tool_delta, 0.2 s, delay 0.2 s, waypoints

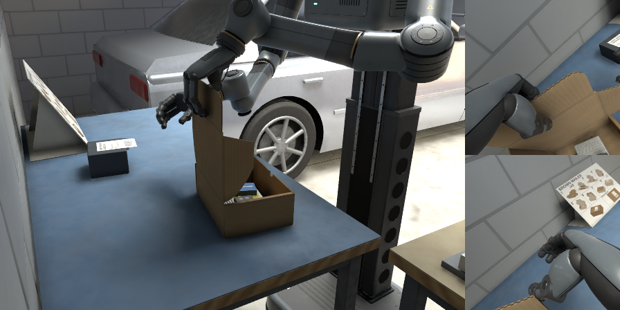R -166 317 1044, -38 41 -83, -91 0 42, 51, tips 17 14 123, 27 81 125, 6 81 124, -16 82 121. L -68 244 873, 1 100 0, 93 0 37, 9, tips 17 -32 124, 25 -59 124, 6 -56 125, -13 -52 121. Base. Camera 1306, 0 38 93, 100 1 0

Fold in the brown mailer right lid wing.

R496485492499500500501t500499500i501500499m500500500r500500500 L500500505500500500498t500502500i500504500m500503500r500501499
